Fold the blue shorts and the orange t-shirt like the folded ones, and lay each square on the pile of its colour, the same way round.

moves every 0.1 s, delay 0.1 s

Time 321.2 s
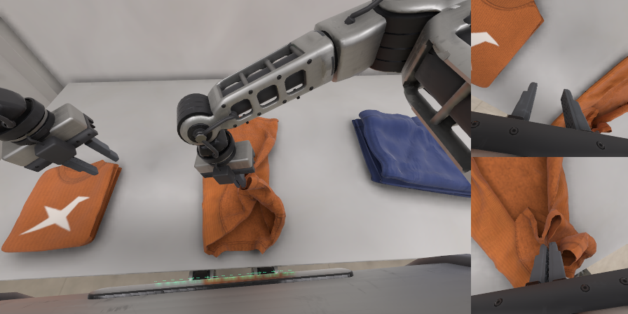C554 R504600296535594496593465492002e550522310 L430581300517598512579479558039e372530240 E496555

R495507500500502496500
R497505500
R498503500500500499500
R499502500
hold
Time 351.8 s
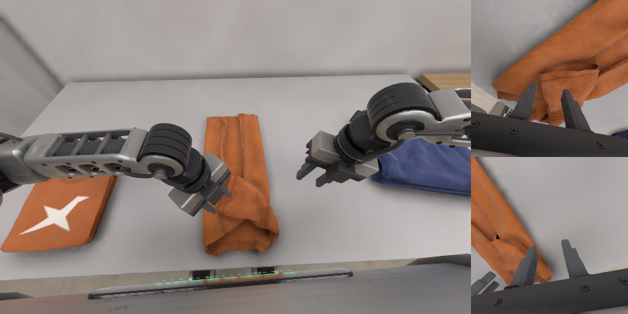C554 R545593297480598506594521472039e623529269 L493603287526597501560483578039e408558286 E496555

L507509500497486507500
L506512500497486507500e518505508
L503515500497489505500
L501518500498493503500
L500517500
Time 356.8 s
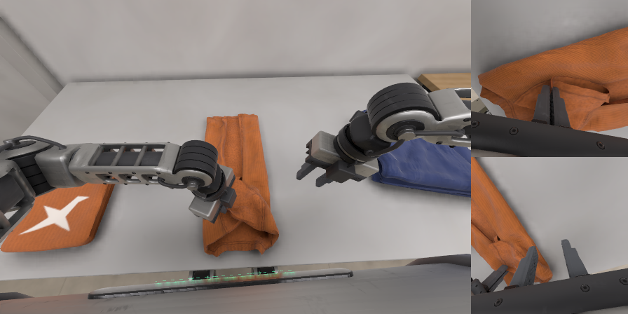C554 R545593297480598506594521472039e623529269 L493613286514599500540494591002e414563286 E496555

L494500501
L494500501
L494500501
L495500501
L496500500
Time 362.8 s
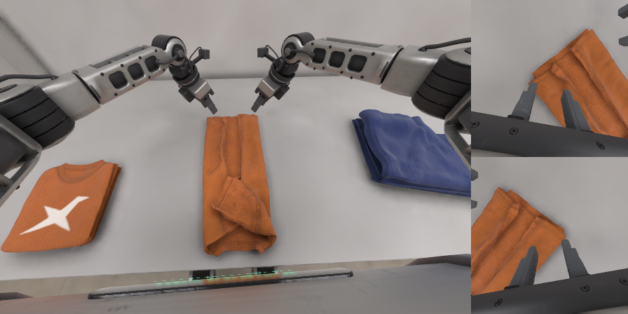C554 R521601372466592518560507580039e582538305 L481601371533593519563493423039e426546298 E496555

R497514512 L501514511500503499500
R498513510500498500500 L501513509500503499500
R499510508500498500500 L501510507
R500508506499498500500 L500508505499501500500
R500505504 L500505503
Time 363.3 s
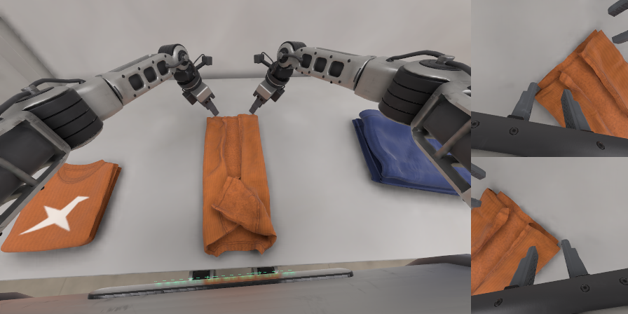C554 R520607378465592514556508582039e573542307 L481607375535592516560491420039e435548300 E496555

R500503502 L500503502500501500500
hold
hold
hold
R500503499 L501503500
R499506498 L501506499
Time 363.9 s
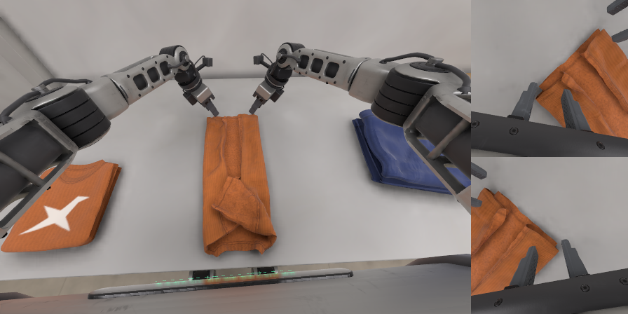C554 R520608378465592514556508582039e572543307 L481608376535592516559491420039e436548300 E496555

R499509497500499501500 L501508499
R499509497 L501509499
R500510498 L501511499
R500510499 L500511500
R499509500 L500508500
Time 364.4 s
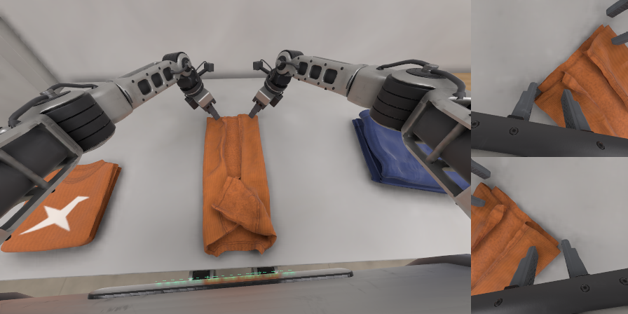C554 R520612377464592514555509583039e572545307 L482613375535592516559491420039e438550300 E496555

R500507500 L500506500
R500504500 L500504500
hold
hold
hold
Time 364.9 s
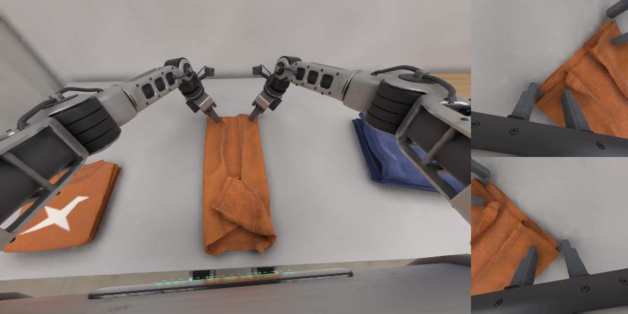C554 R519616377464592514555509583039e571547307 L482616375535592516559491420039e439551300 E496555

hold
R500501500 L500501500
R500502500 L500502500
hold
R500501500
R500501500 L500501500
R500502500
L500502500
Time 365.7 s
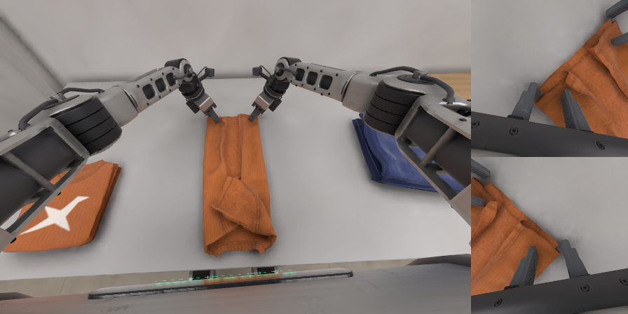C554 R519616377464592514555509583039e570547307 L482616375535592516559491420039e440551300 E496555

R500501500
R500502500
L500501500
hold
R500502500500500500496 L500502500500500500496
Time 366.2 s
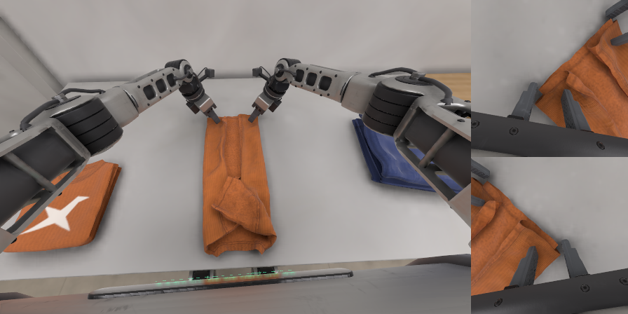C554 R519617377464592514555509583039e570548307 L482617375535592516559491420039e440551300 E496555

R500502499
R499502499500500499494 L501501499500500500495
R499502499
R499503499500500500495 L500502499500500500493
R499503499 L501502499
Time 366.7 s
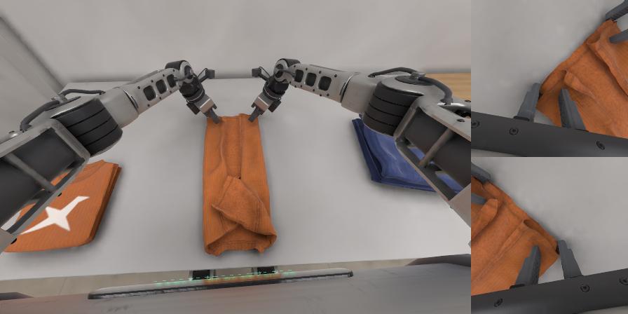C554 R519617377464592514555509583024e570548307 L482617375535592516559491420024e439552299 E496555

R500503499500500500495 L501502499500500500496
R499503498
R499503499500500499495 L501502499500500501494
R499504499
R500504499500500500495 L501503499500500500496
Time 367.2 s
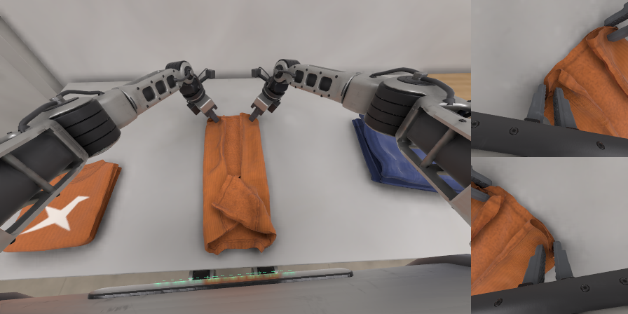C554 R518617376464592514555508583015e571547307 L483617374535592516559492420014e439552299 E496555

R500503498
R500503498499500500497 L501502499499500500497
hold
R500503499 L501503499
R499503498 L501502498
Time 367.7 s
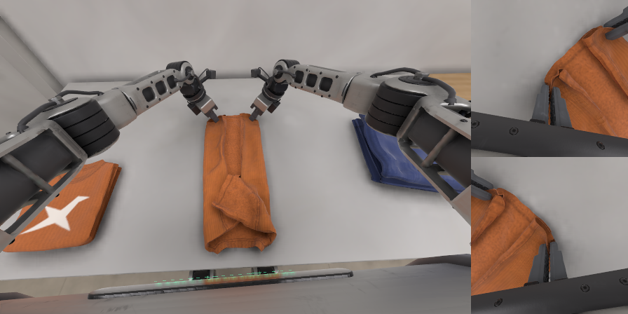C554 R518617375463592514555509583005e571547307 L483617374535592516559491420005e438552299 E496555

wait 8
R500504499
hold
hold
R500501499 L500500499
R500498498 L500497499
R501493497500499499500 L500492498500502501500
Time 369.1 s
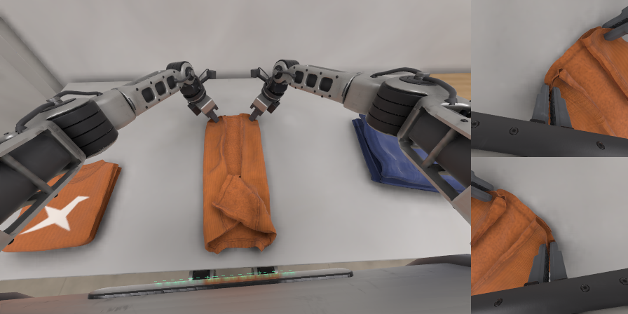C554 R518617375464592514555509583005e572547307 L483617373535592516559491420005e437552299 E496555

R501487495500498499500 L500486496
R500482493500497500500 L500481493500503500500
R501479491500497500500 L499480491500504500500
R501479489500496499500 L500479489500504500500
R501480487501495499500 L500480486501505501500
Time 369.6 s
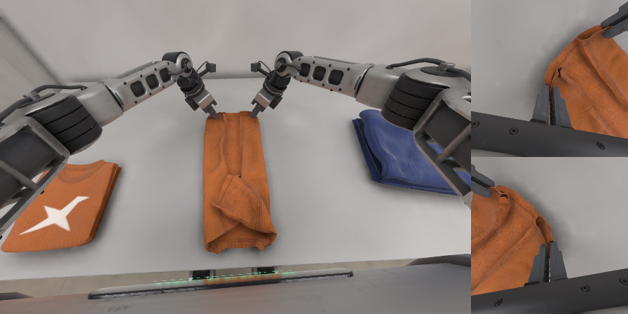C554 R518608371464592513551508585004e579542306 L483608370535592514555492417005e429549299 E496555

R501482484501495499500 L501481484501506501500
R501482481501494499500 L501482481501506501500
R501483479501494500500 L501483480501506500500
R501484479502494500500 L500485479501506500500
R501486478502494499500 L501487478501506501500
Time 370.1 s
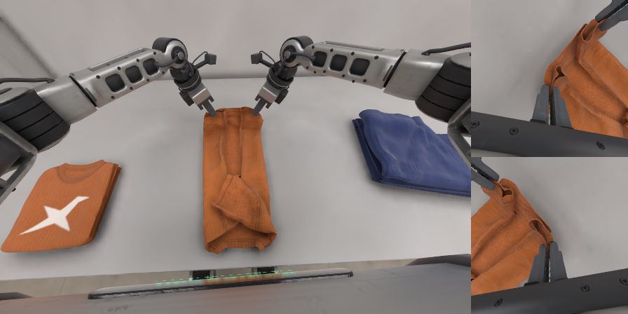C554 R519598361464593511542505591004e589536303 L484597360536593513545495411005e418546296 E496555

R501488478501494499500 L501489477502506501500
R501490478501493500500 L500490478502506500500
R501491478501493500500 L500490478501507500500
R501491478502493500500 L501491478501507500500
R501491477502493501500 L501492477502507500500
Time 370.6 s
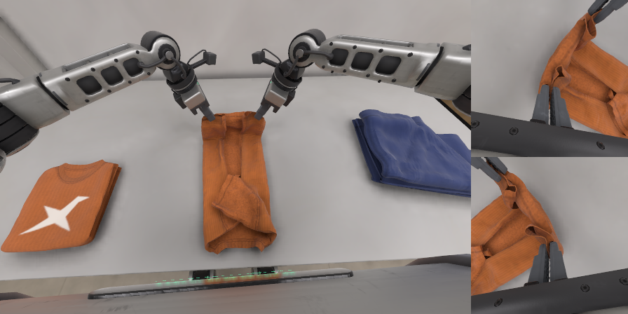C554 R519592350464593510531502595004e595534300 L484592348536593512535498407005e411544293 E496555

R501492476502493501500 L501492477502507500500
R501493476502492500500 L501492476502507499500
R501493476501492500500 L501493476502508499500
R501493475501493500500 L501494475501508500500
R501495475502493501500 L501495475501507500500
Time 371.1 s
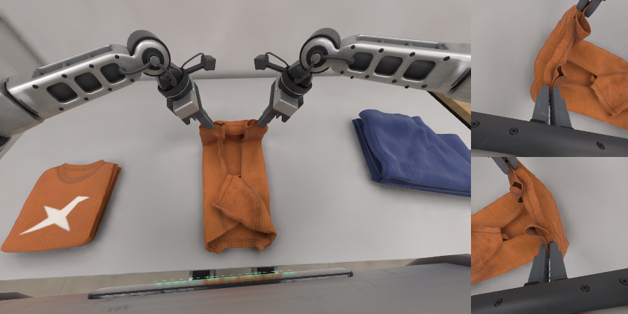C554 R520587335462592508516498599004e604532294 L484587334538592510521502402005e403543288 E496555

R501496476502493501500 L501496476502506500500
R501498480501495500500e509495493 L501498479502505500500
R500499484501496500500 L500499484501505500500
R500499489501497500500 L500499489
R501500493500498500500 L500499493500502500500
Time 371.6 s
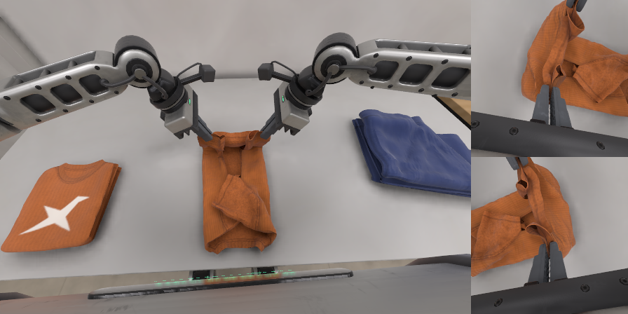C554 R520586325460591508507495600004e607530291 L485585323539592509511505401005e399543285 E496555

R501500497 L500500497
hold
hold
hold
hold
B492500500
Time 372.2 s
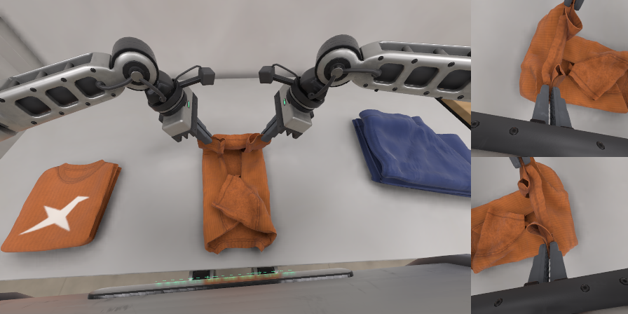C554 R520586323460591507505495600004e608530290 L485585321539592509509505401005e399543285 E496555

B478500500
B464500500
R500498497 B457500500
B461500500
B474500500
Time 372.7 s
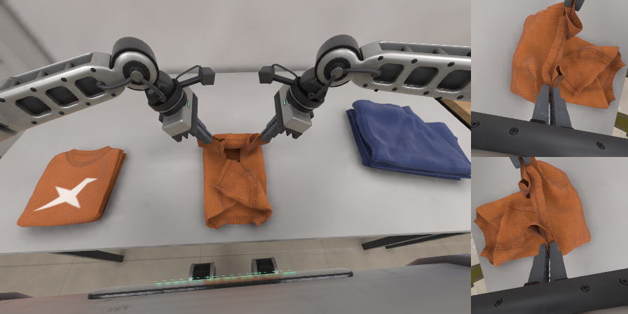C554 R520585323460591507505495600004e608530293 L485585322539592509509505401005e399543288 E496555

B490500500
hold
hold
hold
hold
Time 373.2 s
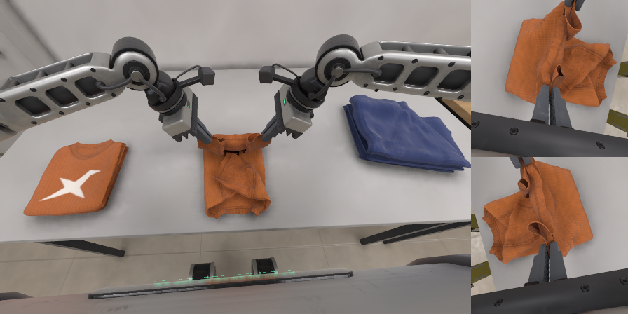C554 R520585323460591507505495600004e608530290 L485585321539592509509505401005e399543285 E496555

hold
hold
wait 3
R500501498 L500501498
R500501496501499500500 L500501496501501500500
R500503492502498500500 L500503492502502500500
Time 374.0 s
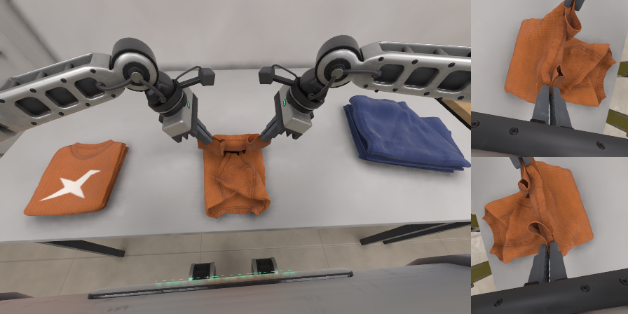C554 R520586322460591507505494600004e608531290 L485586321539591509509506401005e398544284 E496555

R500504488502497500500 L500505487502503500500
R500506484502496500500 L500506484502504500500
R500507482503495501500 L501507483503505500500
R500508482504495501500 L501508482503505500500
R500509482503495500500 L500509481503505500500
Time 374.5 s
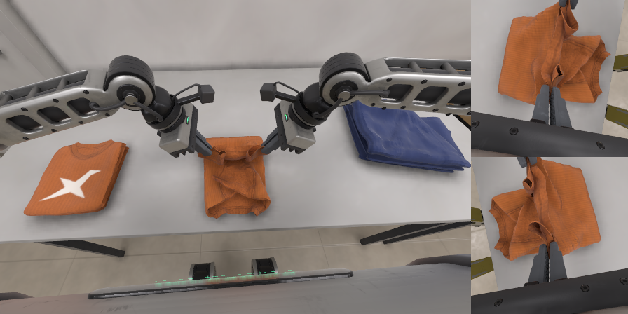C554 R520589315459591509498489599004e611532287 L485589313540591510502511401005e396545282 E496555

R500509482503495500500 L500509482503505499500
R500509482503495500500 L501509482503505499500
R500509482503495500500 L501510483503505500500
R500510483503495500500 L500510483503505500500
R501510483503495500500 L500510483503504500500
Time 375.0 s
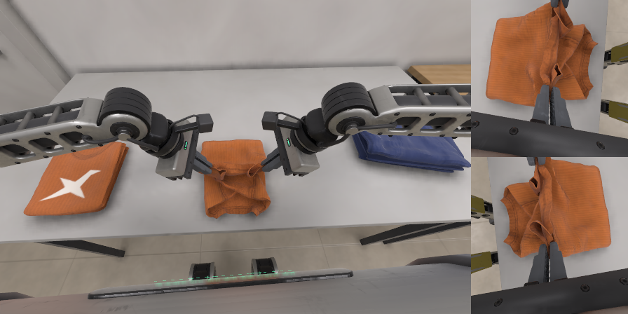C554 R520594304458590511488483598004e613535284 L485594302542590512492517402004e392549277 E496555

R501511483503496500500 L500511482503504500500
R500511483503497500500 L501511482503504500500
R500512483503497500500 L501512483503503500500
R501513484503496500500e503505496 L500513485503503501500
R501513486503496500500 L500513486503504501500
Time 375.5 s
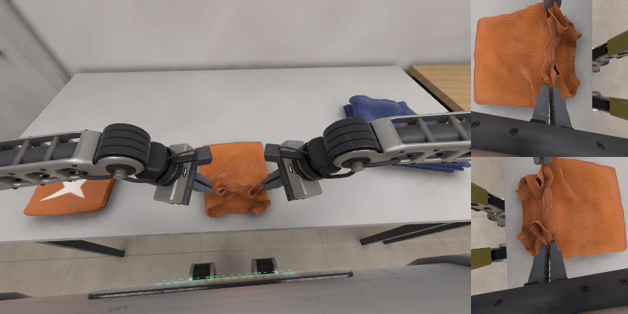C554 R520600295457589513481477596004e615539282 L485600294543589515486523404004e391552273 E496555

R500514488503496500500 L500515488503504500500
R500516490502497499500 L500516490502503500500
R500515493502498499500 L500515492502502501500
R500513495 L500513495502502501500
R500510497501499500500 L501509497
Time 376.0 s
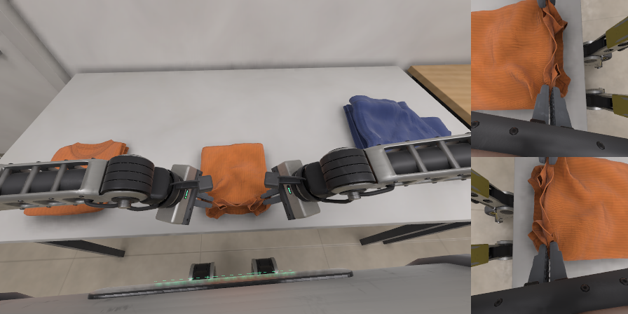C554 R520608290457589515476473593004e615543280 L485608288542589517480527406004e390556270 E496555

R500506499 L500506498
R500503499500499500500 L500503499
hold
hold
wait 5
R500500500500500500520 L500500500500500500519
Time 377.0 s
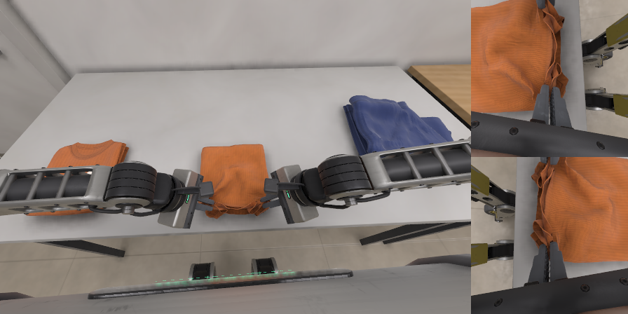C554 R520611289457589514475473593004e614545280 L485611287543589517479527406005e390558269 E496555

hold
hold
hold
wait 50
R499499499499500499510 L501499498499500501510
R498497497497500498520 L503498496497500502520
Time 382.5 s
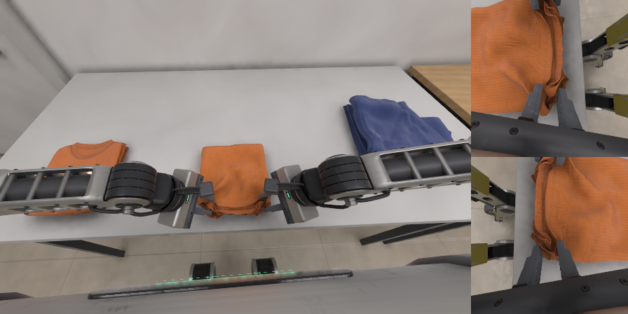C554 R520610289457589514475473593024e614545280 L485610287542589516479527406024e391558269 E496555

R497497497496500498500 L503497496496501502500
R497498497497500498528 L502498496496500502528e505496509
R498499498497500498500 L502499497496500502500
R499500499496500498500 L502500498496500502500
R500501500496501498500 L502501499496500501500
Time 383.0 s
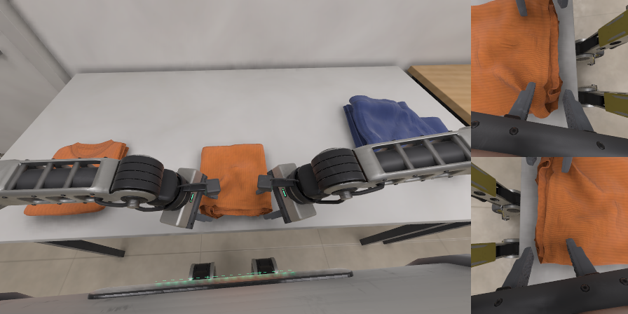C554 R519610287461592508474481595052e611544284 L487610285538592509478519404052e394557274 E496555

R500502500497500499500 L501501499497500501500
R500501500498500500500
L500501500499500500500
hold
L500500500
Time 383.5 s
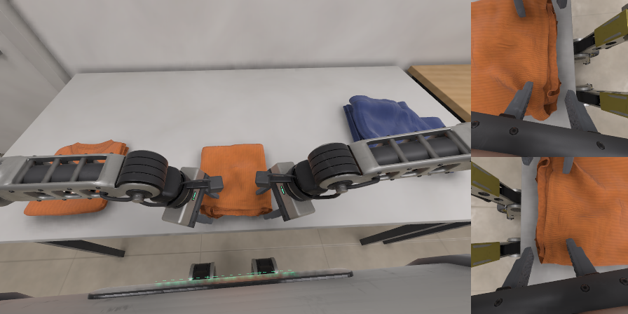C554 R519610287462592505474484595052e611544285 L487610285538592506478515404052e395557275 E496555

R500501500 L500500500
R500503500 L500503500
R500506499500500500503 L500506500500500500503
R500509499 L500508500
R500510499 L500509501501500500503
R500509500 L500509501
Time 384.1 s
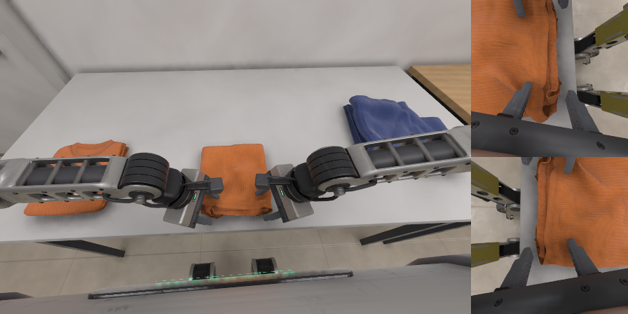C554 R519612287462592505474484595055e610546284 L487612285538592506478515404055e395558274 E496555

R500507500 L500507500500499499500
L500504500
R500501499 L500501500500500500500
L500500500
R500500500
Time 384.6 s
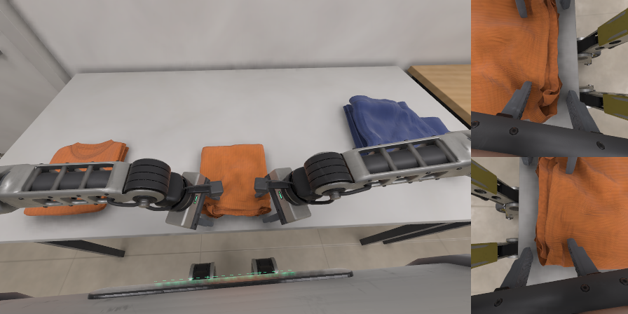C554 R519615287462592505474484595056e610547284 L487615285538592507478516404056e395559273 E496555

hold
R500501500 L500501500
hold
R500501500 L500502500
R500501500
R500502500 L500501500
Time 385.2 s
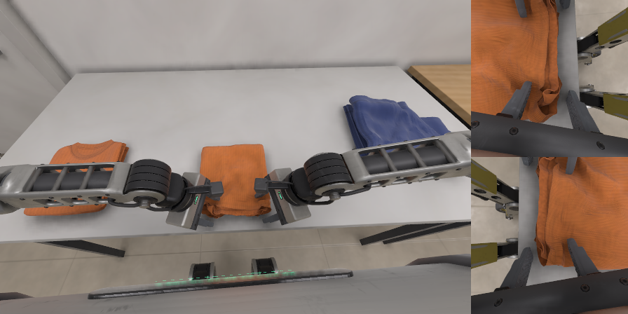C554 R519616287462592505474484595056e610547284 L487616285538592507478516404056e395560273 E496555

L500501500
hold
R500501500 L500502500
R500502500
hold
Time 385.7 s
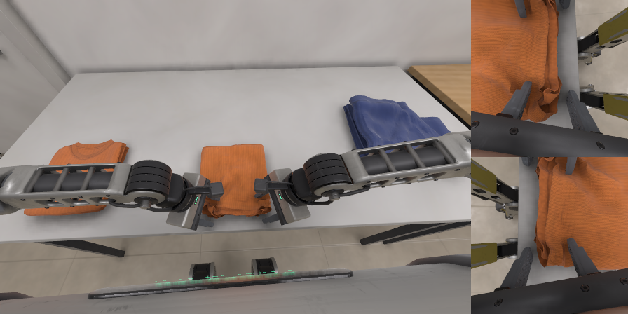C554 R519616287462592505474484595056e610548284 L487616285538592507478516404056e395560273 E496555

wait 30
R500501500500500500496 L500501500500500500495
L500502501
R500501501500500500492 L500502502500500500495
R500502501
R500502502499500500493 L500501502500500500494
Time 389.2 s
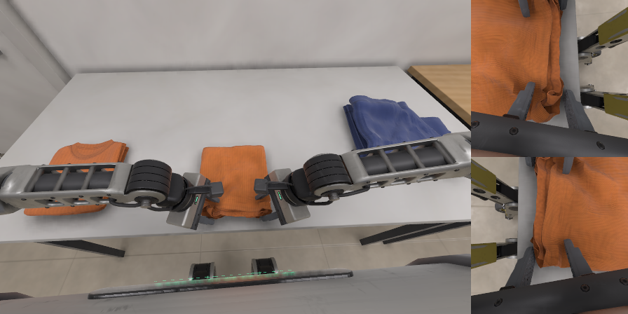C554 R519616287461592505474484595046e610548284 L487616286538592506478516404046e395560273 E496555

hold
R500501501500500499496 L500502502500499500494
R500502502
R500502502500500500494 L500502501499500501495
R500502502 L500502502
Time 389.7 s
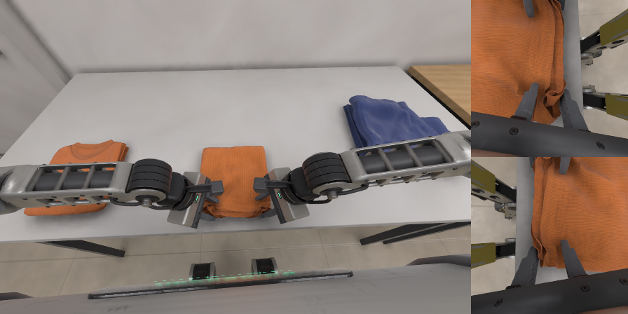C554 R519616288462592505474484595035e610548284 L487617286539592507479517404034e395560273 E496555

R500503501499500500494 L500502501500500500494
R500502502 L500502501
R500502502499500499495 L500503501499500500495
hold
R500503502500500500493 L499502501499500501494
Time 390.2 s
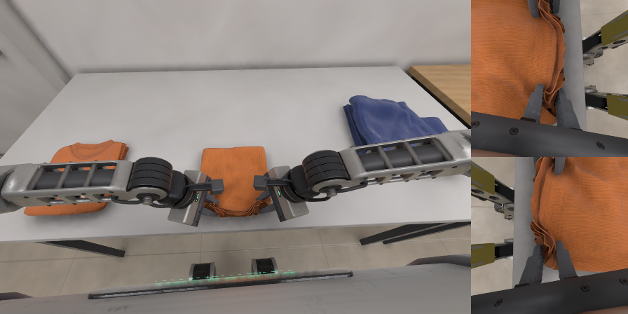C554 R518616289461592505474484595021e610547285 L488616288539592507478517404020e395560273 E496555

hold
R501503502499500499495 L500503501499500501494
L500502502
R501503502500500499496 L499502502499500500496
R501503502 L499503502
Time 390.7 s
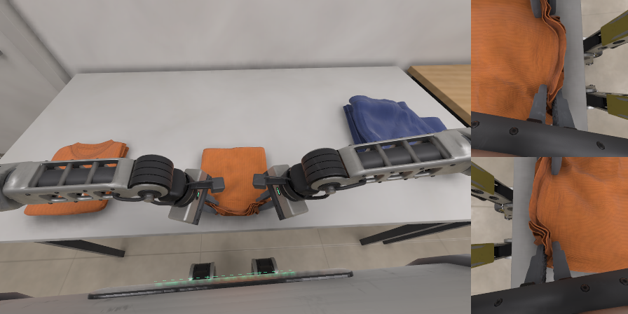C554 R518616290461592505474484595007e609547285 L488616288539592507478516404007e395559274 E496555

R500503503 L499503502
L500502502500499501500
R501503503
hold
L499503501
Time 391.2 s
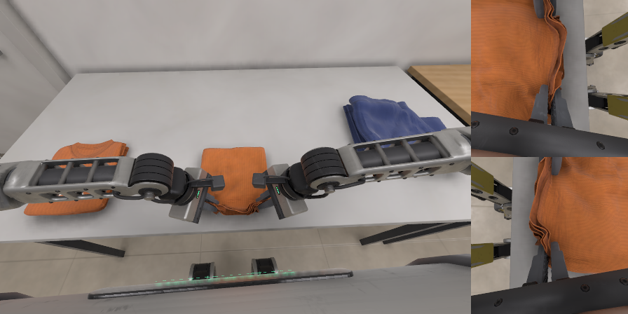C554 R518616290461592505473484595007e609547285 L488616289539592507479516404007e395560274 E496555

R501502502
hold
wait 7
R500499502499501500500 L499498502499500501500
R501494503498501500500 L499494502498500501500
R501489504497501499500 L499489503497500500500
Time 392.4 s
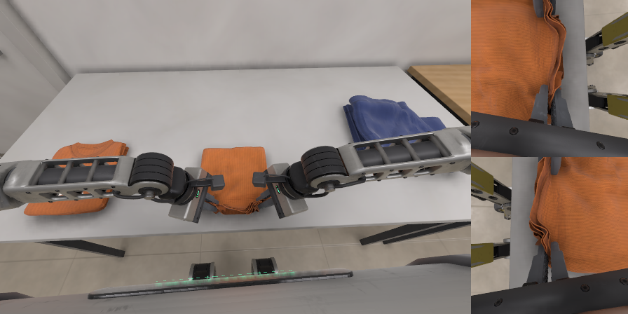C554 R518615291461592504474484595007e609547285 L488615289538592507479516404007e395559274 E496555

R501485504497501499500 L499484503497499500500
R500483504497501499500 L499483503496499501500
R500483503496502500500 L500483503496499501500
R501483503496502500500 L499483503497499500500
R501484504497501500500 L499483503497499500500
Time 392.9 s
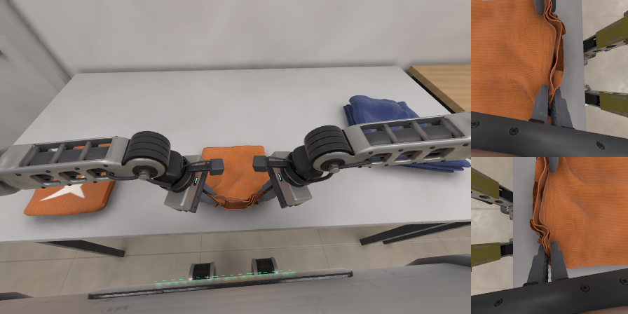C554 R519607292462593499476491597006e610542286 L487608291537593501480509402007e396555277 E496555

R500487503497501499500 L499487503497499500500
R501490502 L500491503498500501500
R500495501499500500500 L499495501
L500498500499500500500
R500500500
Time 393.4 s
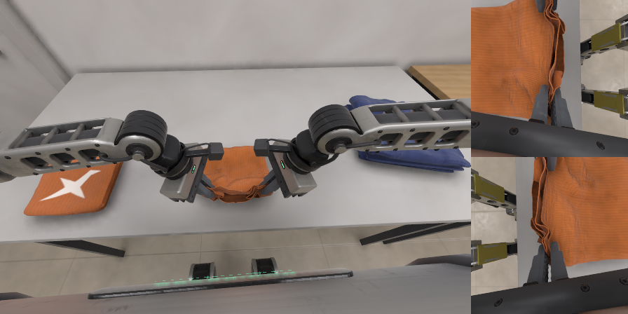C554 R519601294463593496477495597006e610539287 L487601292537593498481505402007e396552279 E496555

hold
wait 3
R501499500 L499499500
R501497501 L499497501
R500494502499501500500 L500493502499499500500
R500491502 L500491503
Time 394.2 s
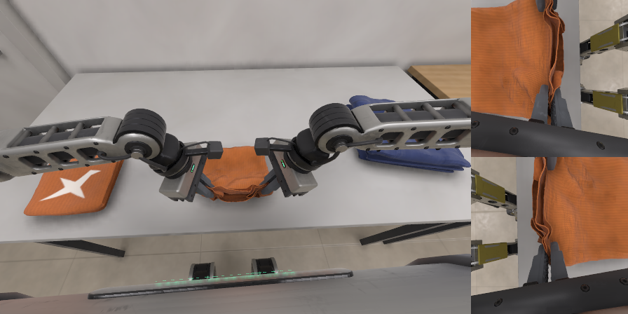C554 R519600294462593496478495597006e610538287 L487600292537593497481505402007e396551279 E496555

R500488503498501499500 L499488504498499500500
R500485504497502499500 L499485504498498500500
R500483505497502500500 L499483505498498500500
R501482504497502500500 L500482506497498500500
R501481505497502500500e501487501 L500481507497498500500
